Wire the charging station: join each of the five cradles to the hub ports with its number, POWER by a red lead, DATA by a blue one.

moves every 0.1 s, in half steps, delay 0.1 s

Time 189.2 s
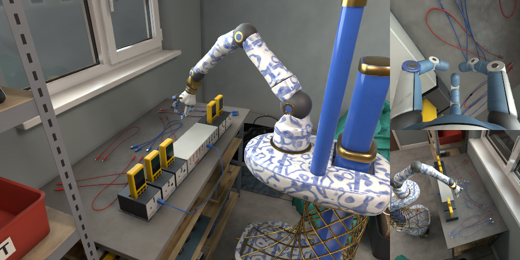C528 R479657590465593509484484597019t500480632i514508632m486508632e549552539

R509564608503488497500
R510558592503490497500
R509548572503492497500
R506534553504494499500
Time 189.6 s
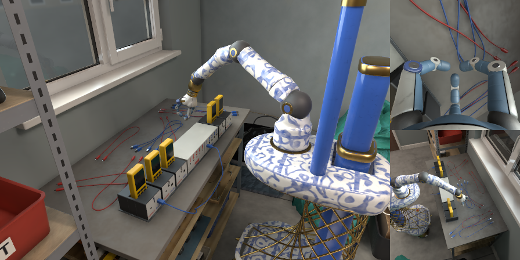C528 R481669610466594507476484596021t500481633i516509632m484509632e548570552

R504526539504494499500
R503514521
hold
R500500500
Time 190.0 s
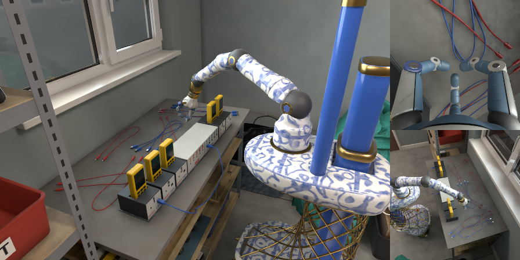C528 R481673615467594508473483595021t500481633i516509632m484509632e547576555

hold
R500500500
B504497500
B513492500
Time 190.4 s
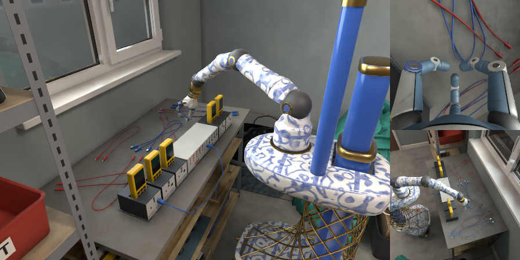C528 R481673616466594508473482595021t500481633i516509632m484509632e547576555

B523486500
B528482500
B529482500
B525485500
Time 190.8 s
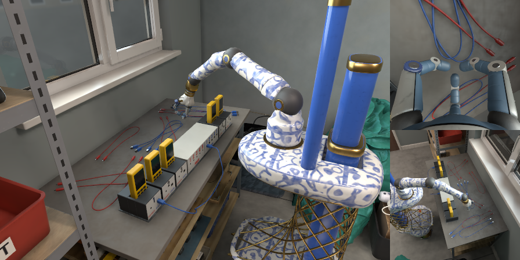C528 R474673627467594508473482595021t500481633i516509632m484509632e540576567

B517490500
hold
hold
hold
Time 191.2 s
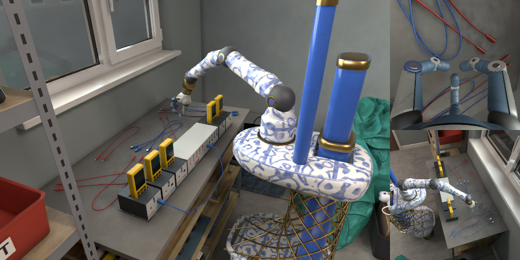C528 R472673631467594508473482595021t500481633i516509632m484509632e538576571

hold
R498502501
R490510501
R480524504
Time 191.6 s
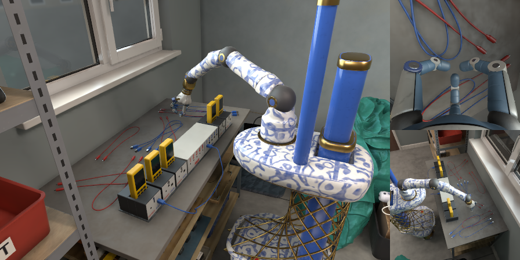C528 R471674631467594508473482595021t500481633i516509632m484509632e537577571

R473534505
R473538505
R481534503500500500500
R491528502
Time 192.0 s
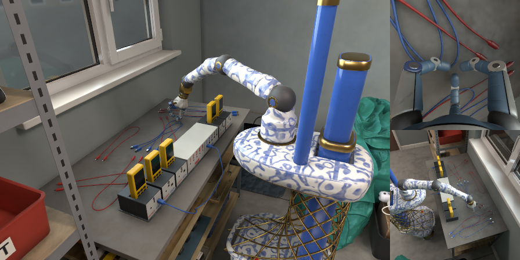C528 R466682633467594508473483595021t500481633i516509632m484509632e533588572

R496520501
R498516501
R500512500
R500508500
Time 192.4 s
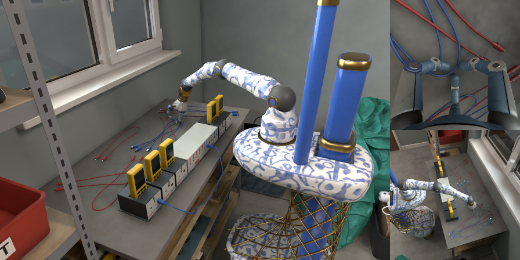C528 R465685633467594508473483595020t500482633i516509632m484509632e533591572

R500508500
hold
Rm499500501
hold
Rt500502501i498499500m501499501
R500508500t500504501i496498500m503498501
hold
Rt500504500i496498500m504497500
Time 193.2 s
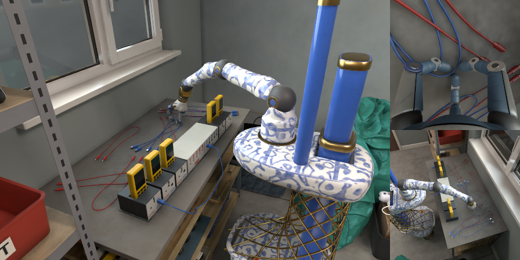C528 R465685633467594508473483595015t500485632i513508633m487508632e533591572

Rt500504500i496497500m504497500
Ri496497500
Rt500503501i496497500m503498501
Rt500504501i495498500m503498501
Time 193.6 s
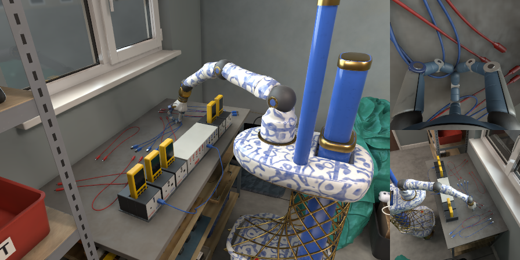C528 R465685633467594508473483595006t500489632i509505633m491506632e533591572

Ri495498500m503498501
Rt500504500i495497499m504497500
Rt500499500i494497499m504497500
Ri494496498m500499499
R500508500t500505497i492496494m506496495
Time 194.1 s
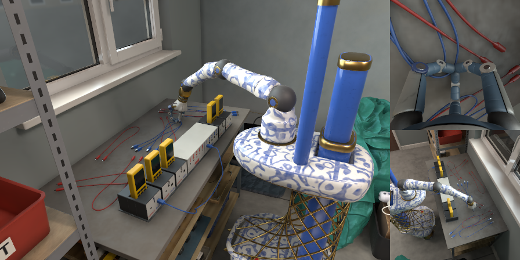C528 R465685633467594508473482595000t500490633i506502635m493504633e533591572

Rt500513492i484491484m515492487
Rt500519485i477487473m522487477
Rt500520484i475486470m524486474
Rt500519484
hold
R501508502
R501510502
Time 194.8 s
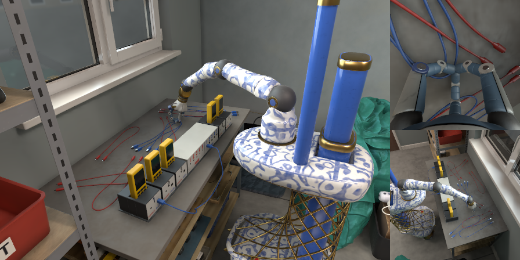C528 R465685633466594508473483595000t500493632i505503634m494505632e533591572

hold
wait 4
R503502500
R503494500
R500486500
